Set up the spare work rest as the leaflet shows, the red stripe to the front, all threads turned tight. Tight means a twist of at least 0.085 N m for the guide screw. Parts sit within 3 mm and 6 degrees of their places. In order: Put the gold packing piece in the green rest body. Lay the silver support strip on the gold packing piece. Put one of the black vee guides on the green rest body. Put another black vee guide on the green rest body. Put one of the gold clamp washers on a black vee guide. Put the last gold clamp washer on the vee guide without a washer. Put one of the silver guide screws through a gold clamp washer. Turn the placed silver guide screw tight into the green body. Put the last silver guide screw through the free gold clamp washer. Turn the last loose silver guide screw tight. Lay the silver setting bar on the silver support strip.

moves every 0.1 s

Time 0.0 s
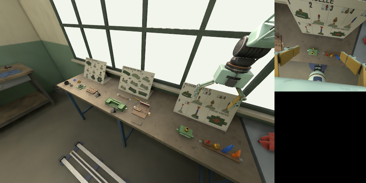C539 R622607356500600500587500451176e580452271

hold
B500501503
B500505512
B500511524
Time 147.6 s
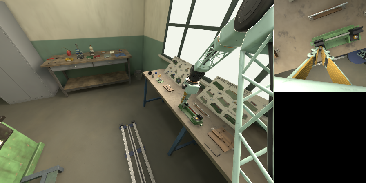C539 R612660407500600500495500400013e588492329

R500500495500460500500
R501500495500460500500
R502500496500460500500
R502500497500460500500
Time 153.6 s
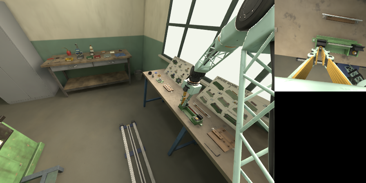C539 R613661406500600500540500408013e588491328

R502499496500460500500
R503500497500461500500
R503500497500462500500
R503500498499467500500
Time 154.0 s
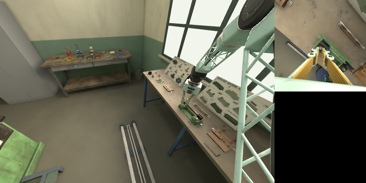C539 R614661404500600500584500446013e588490327

R502499498499475500487
R501500499500491500500
R500500500500509500500
R498500502500525500500
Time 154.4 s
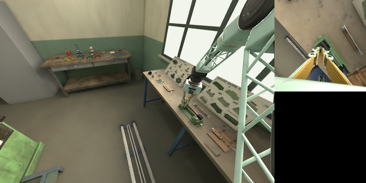C539 R614660404500600500586500449008e589490327

R497500503500534500500
R497500503500538500500
R498500504500540500500
R498500504501540500500
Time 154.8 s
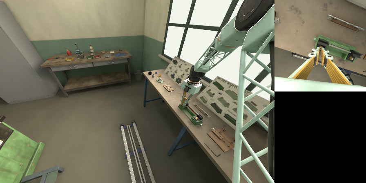C539 R613660405501600499550499413008e588491328

R499500504501540500500
R500500504501540500500
R501500504501540500500
R501500504501540500500
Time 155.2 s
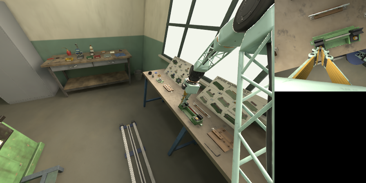C539 R612660408500600499483499402008e588492329

R501500503501536500500
R502500502501528500500
R501500501501515499510
R500500499501496499505
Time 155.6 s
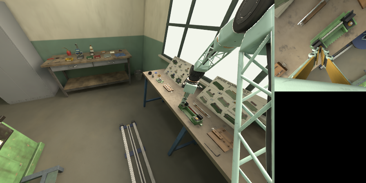C539 R613660409500600500452500412008e588493329

R500500497500479500500
R500500496500468500500
R500500496500461500500
R500500495500459500500
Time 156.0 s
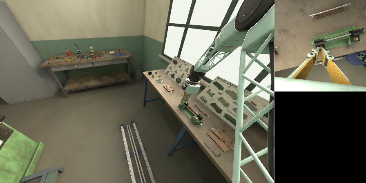C539 R612660407499600501500501400012e588491329

R501500495499459499500
R502500496499459499500
R502500496499459500500
R503500497499460500500
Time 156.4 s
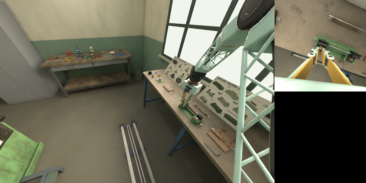C539 R613660405500600500559500419013e588491328

R503501497500461500500
R503500497500464500500
R503500498500470500500
R501500499500480500487
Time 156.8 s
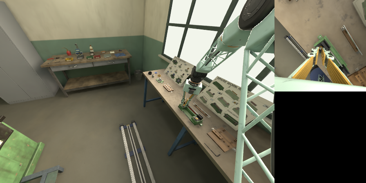C539 R614661404500600500591500458013e589490327

R500500500500499500500
R499500500500516500500
R498500502500529500500
R497500502499536500500
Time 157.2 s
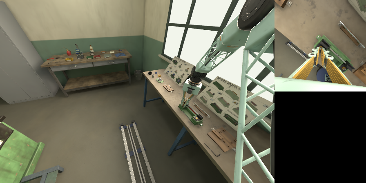C539 R614661405500600500575500434008e589491327

R497500503500539500500
R497500503500540500500
R498499504501540501500
R499499504501540501500
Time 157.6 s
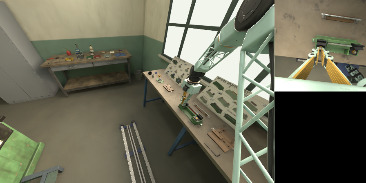C539 R612661406500600499523499403008e588491328

R500499504501540500500
R500499504501540499500
R501499504501540500500
R501499503501533500500
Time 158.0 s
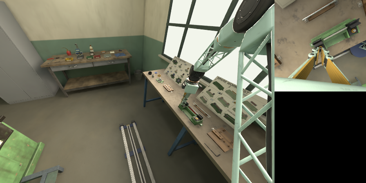C539 R613661408499600499463499407008e588492329

R501499502501525500500
R501499501501514499500
R500499500500505499500
R500499500
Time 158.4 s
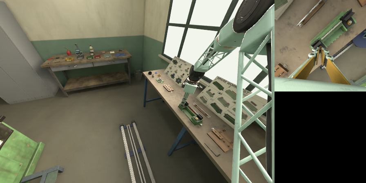C539 R613661409500600500447500415008e588492329

R500499500500500500500
hold
R500499500500499500510
R500499499500493500504
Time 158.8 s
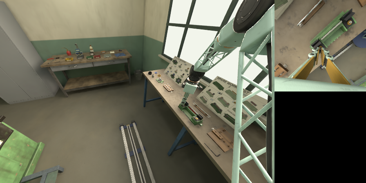C539 R613661409500600500449500414009e588492329

R499499498500484500500
R499499497500473500500
R499500497500464500500
R500501496500461500500
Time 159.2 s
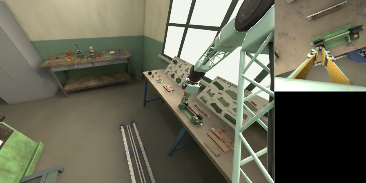C539 R612660407500600500491500400013e588492329

R500500495500460500500
R501500495500460499500
R501500496500460499500
R501500497499460500500
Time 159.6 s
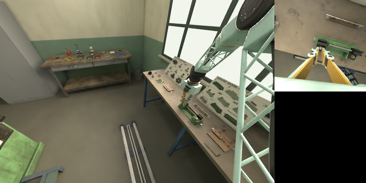C539 R613661405500600501551500414013e588491328

R503500497499461500500
R504500497500461500500
R503499497500465500500
R502499498500473500500
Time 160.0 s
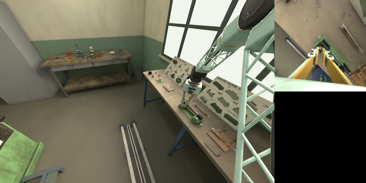C539 R614660404500600500589500454013e589490327

R501500499500488500487
R500500500500506500500
R498500501500522500500
R497500502500533500500
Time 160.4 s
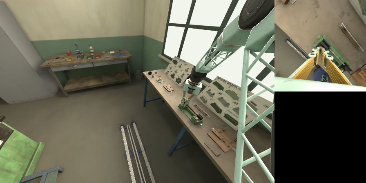C539 R614660405500600500580500440008e589490327

R497500503500538500500
R498500503500539501500
R498500504500540501500
R499500504500540501500
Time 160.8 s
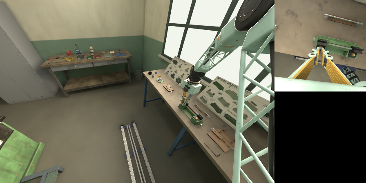C539 R612660406500600499532499405007e588491328

R499500504501540500500
R500500504502540500500
R501500504501540500500
R501500504500538500500
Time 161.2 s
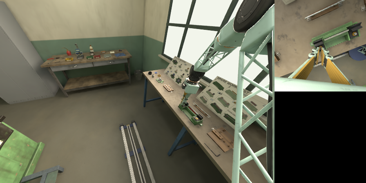C539 R612660408500600499471499404007e588492329

R501500503500530500500
R501500501501518499510
R500500499502500499505
R499501498501482500500
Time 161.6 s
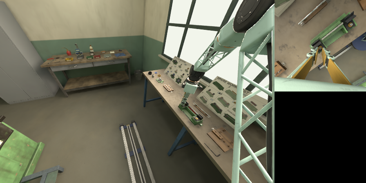C539 R613660408500600500457500410018e588492329

R499501497500469500500
R499500496500462500500
R499499496500460500500
R501500496500460500500
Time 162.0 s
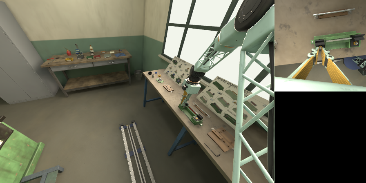C539 R612661407500600500513500401013e588491328

R501500496500460500500
R502499496500460500500
R502500497500460500500
R503500497500461500500
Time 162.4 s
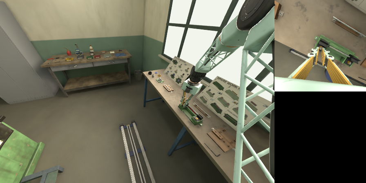C539 R613661405500600500562500422013e588491328

R503500497500462500500
R503500498500468500500
R502500498499478500487
R501500499499496500500
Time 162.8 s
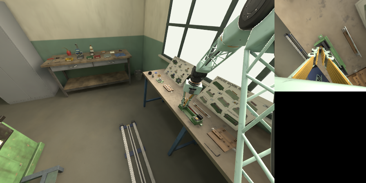C539 R614660404500600500592500460009e589490327

R499500501500513500500
R498500502500527500500
R497500503500535500500
R498500503500539500500
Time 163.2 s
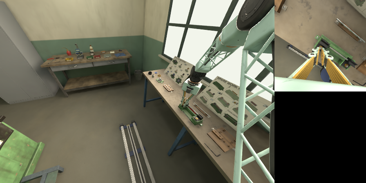C539 R613660405500600499566499425008e588491328

R498500504501540500500
R499500504501540500500
R499500504501540500500
R500500504501540500500
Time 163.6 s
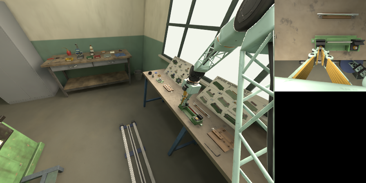C539 R612660407500600499510499401008e587492329

R501500504501540500500
R502500504501540500500
R502500503501535500500
R502500502501527499500
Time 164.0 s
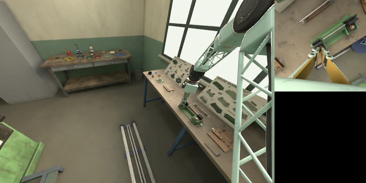C539 R612660409499600500456499410008e588493329

R501500501501516499500
R501500500
R501500499500501500500
hold
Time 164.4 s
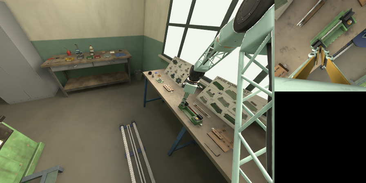C539 R613660409500600500447500415008e588492329

R501500499500500500510
R500500499500494500505
R500500498500485499500
R499501497499474499500
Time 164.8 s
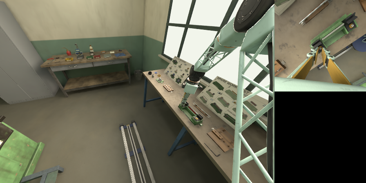C539 R613660408500600501461501408013e588492329

R499500497499465500500
R499500496500461500500
R500500495500460500500
R500500495500460500500
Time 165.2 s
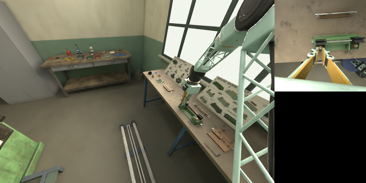C539 R613660406500600500519500402013e588491328

R501500496500460500500
R502499496500460500500
R503500497500461500500
R503500497499461500500
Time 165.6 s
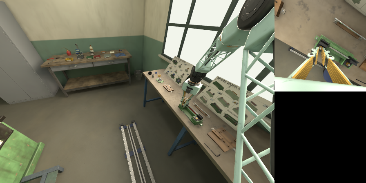C539 R613661405500600501572500431013e588490327

R503500497499464500500
R503500498500472500500
R502500499500484500487
R499500500500503500500
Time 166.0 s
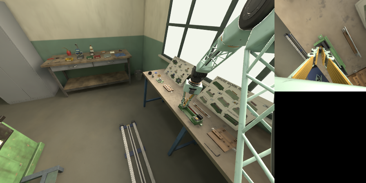C539 R614660404500600500591500459013e589490327

R498500501500519500500
R498500502500531500500
R497500503500537500500
R497500503500539500500
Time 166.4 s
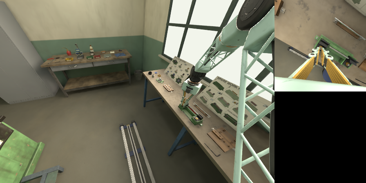C539 R613660405501600500561499421007e588491328

R498500504500540501500
R499500504501540501500
R499500504501540500500
R500500504501540500500
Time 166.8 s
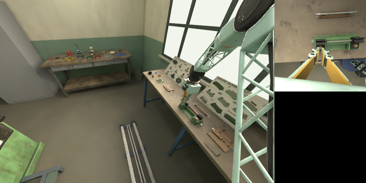C539 R612660407500600499504499400007e588492329

R501500504501540500500
R501500504501539500500
R501500503501532499500
R501500502501521500510
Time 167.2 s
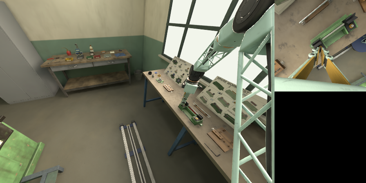C539 R613660408500600499457499410007e588492329

R501500500501503500505
R500500498500486500500
R499501497500471500500
R499501496500462500500
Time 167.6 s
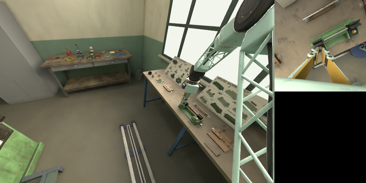C539 R613661408500600500471500404013e588492329

R499500495500460500500
R500500496500460500500
R501500496500460500500
R501500496500460500500
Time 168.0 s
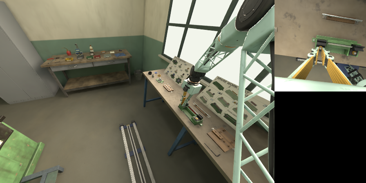C539 R613661406500600500540500408013e588491328

R502499496500460500500
R503499497500461500500
R503500497500462500500
R503500498500467500500
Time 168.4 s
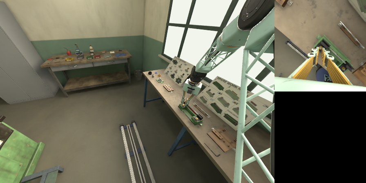C539 R614661404500600500584500446013e588490327

R503500499500475500487
R501500499500491500500
R499500500500510500500
R498500501500525500500
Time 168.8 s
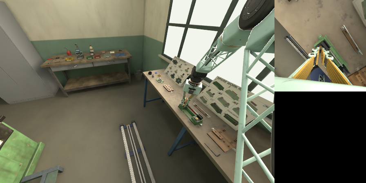C539 R614660404500600500588500453009e589490327

R497500502500534500500
R497500503500538500500
R497500503500540500500
R498500504500540501500
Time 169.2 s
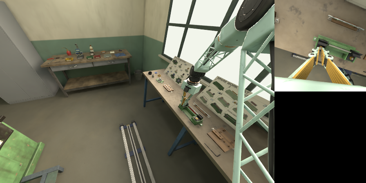C539 R613660406501600499543499410008e587491328

R499500504501540501500
R499500504501540500500
R500500504501540500500
R501500504501540500500
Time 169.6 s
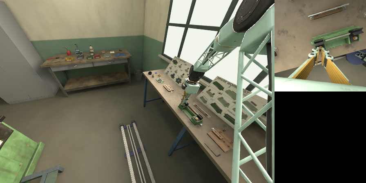C539 R612661408500600499482499402008e588492329

R501500503501536500500
R501500503501528499500
R501500501501518499500
R500500501501508500500
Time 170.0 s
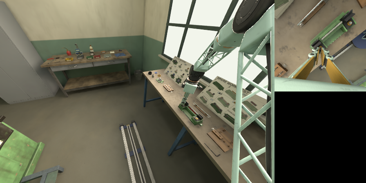C539 R613661409500600500448500415008e588493330

R500500500
hold
hold
hold
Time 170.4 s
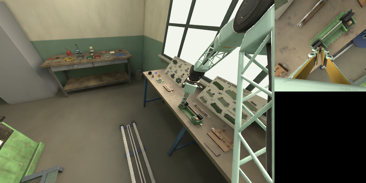C539 R613661409500600500448500415008e588492329

hold
R500501500
hold
hold
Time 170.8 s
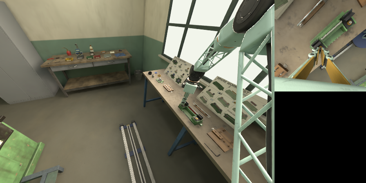C539 R613661409500600500448500415008e588492329

R500501499500492500510
R499501498500481500505
R499501497500471500500
R499501496500463500500
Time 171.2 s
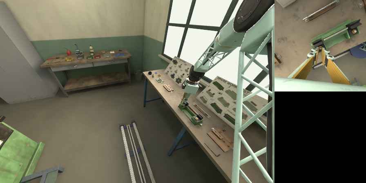C539 R612661408500600500479500402013e588492329

R499500496500460500500
R500500496500460500500
R501500496500460500500
R502499496500460500500
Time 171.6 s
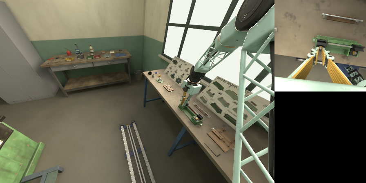C539 R613661406500600500540500408013e588491328

R502499496500460500500
R503500497500461500500
R503500497500462500500
R503500497499467500500
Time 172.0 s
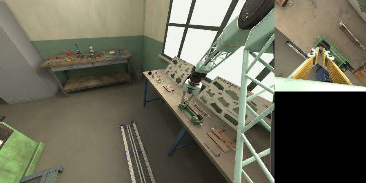C539 R614661404500600500584500446013e588491327

R503500498499475500486
R501500500500492500500
R499500501500510500500
R498500501500524500500
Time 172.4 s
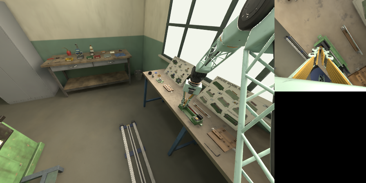C539 R614661404500600500586500449008e589491327

R497499502500534500500
R497499503500538500500
R497499503500539500500
R498499504501540500500
